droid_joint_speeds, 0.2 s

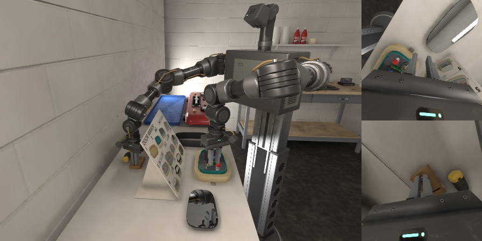R joints 82 10 -126 43 -57 20 -77, 652 -250 35, 0 0 -100, 47 -88 0, 8. L joints 96 16 -111 113 -71 -2 88, 450 120 159, 1 0 -100, 99 -12 1, 23. Torso joints 889. Base. Camera 987 677 625, -52 -78 -35, -83 55 0

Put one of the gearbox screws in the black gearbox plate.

[0.39, 0.23, 0.19, 0.59, -0.28, -0.13, 0.15, 1.00, 0.00, 0.00, 0.00, 0.01, 0.00, 0.00, 0.01, 0.80, 0.000, 0.000, 0.000, 0.00]
